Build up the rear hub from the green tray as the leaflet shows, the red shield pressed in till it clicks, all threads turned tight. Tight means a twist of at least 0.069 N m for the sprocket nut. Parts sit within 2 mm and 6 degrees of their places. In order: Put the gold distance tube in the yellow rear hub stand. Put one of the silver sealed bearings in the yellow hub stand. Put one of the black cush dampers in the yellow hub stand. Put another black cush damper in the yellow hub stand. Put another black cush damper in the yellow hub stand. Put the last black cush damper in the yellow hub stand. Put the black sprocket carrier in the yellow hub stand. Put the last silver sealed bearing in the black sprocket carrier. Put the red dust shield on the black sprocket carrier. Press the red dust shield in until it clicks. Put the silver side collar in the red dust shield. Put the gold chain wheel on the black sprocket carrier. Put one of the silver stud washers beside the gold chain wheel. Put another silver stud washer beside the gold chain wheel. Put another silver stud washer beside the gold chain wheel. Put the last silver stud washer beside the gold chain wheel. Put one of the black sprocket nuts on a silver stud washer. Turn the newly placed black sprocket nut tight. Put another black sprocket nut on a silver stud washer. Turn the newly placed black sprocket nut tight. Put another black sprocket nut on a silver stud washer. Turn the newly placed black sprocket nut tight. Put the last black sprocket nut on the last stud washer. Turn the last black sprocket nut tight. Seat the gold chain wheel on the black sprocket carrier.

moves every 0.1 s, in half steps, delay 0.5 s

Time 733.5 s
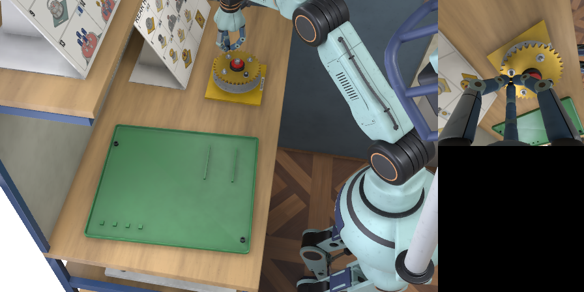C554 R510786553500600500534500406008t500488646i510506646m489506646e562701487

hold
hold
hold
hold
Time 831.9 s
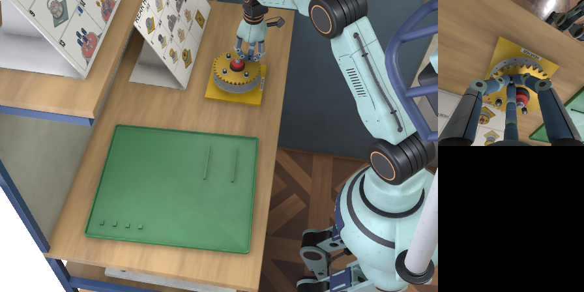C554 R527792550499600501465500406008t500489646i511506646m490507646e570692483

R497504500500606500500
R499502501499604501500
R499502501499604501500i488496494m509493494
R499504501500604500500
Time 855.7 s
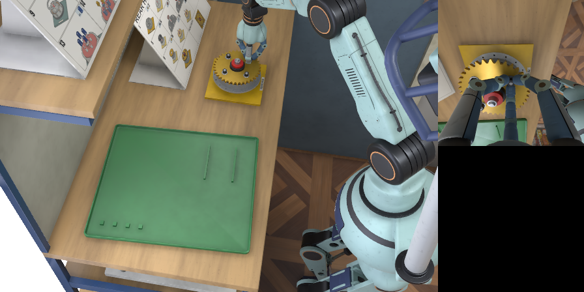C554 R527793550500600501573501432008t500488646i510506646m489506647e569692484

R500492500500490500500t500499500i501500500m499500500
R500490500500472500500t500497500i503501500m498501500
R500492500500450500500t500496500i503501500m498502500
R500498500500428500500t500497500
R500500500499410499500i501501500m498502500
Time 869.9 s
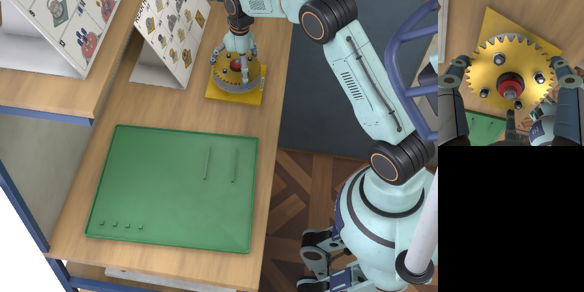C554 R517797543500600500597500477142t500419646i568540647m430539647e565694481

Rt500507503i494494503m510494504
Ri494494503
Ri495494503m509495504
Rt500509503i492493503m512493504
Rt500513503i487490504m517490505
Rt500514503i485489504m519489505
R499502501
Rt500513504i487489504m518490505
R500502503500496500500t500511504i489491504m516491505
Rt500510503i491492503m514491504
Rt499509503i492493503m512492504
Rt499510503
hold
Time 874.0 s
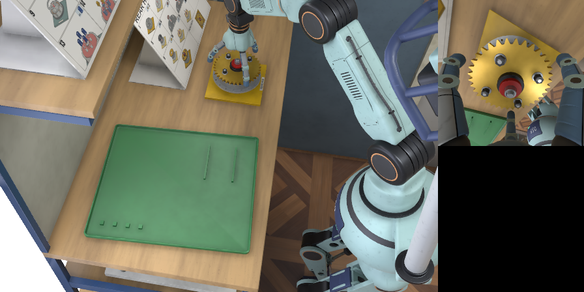C554 R517794544500600500598500479142t500412643i576544643m424544643e565694482

R496464514500500500500
R498486507
R499496501
hold
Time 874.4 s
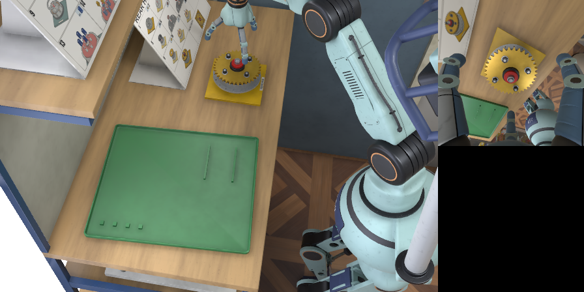C554 R515774550500600500598500479142t500412643i576544643m424544643e566693482

hold
hold
hold
hold
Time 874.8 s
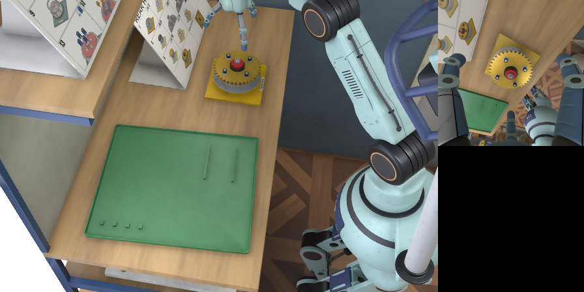C554 R514767553500600500598500479142t500412643i576544643m424544643e566695484

hold
hold
hold
hold
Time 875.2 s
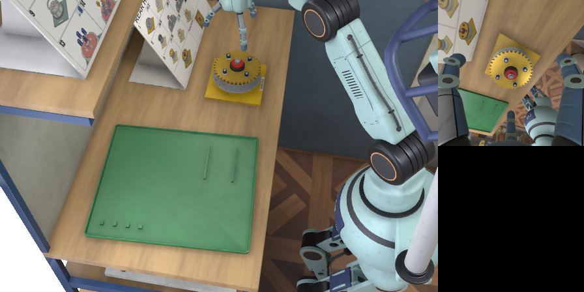C554 R514767553500600500598500479142t500412643i576544643m424544643e566695484

hold
hold
hold
hold
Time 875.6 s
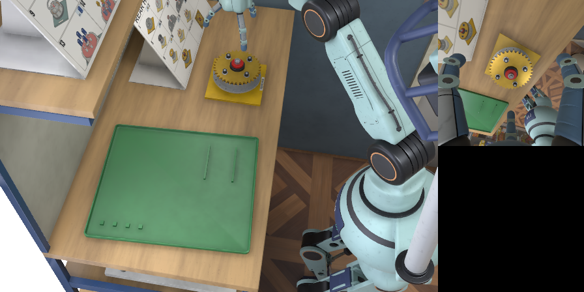C554 R514767553500600500598500479142t500412643i576544643m424544643e566695484

done
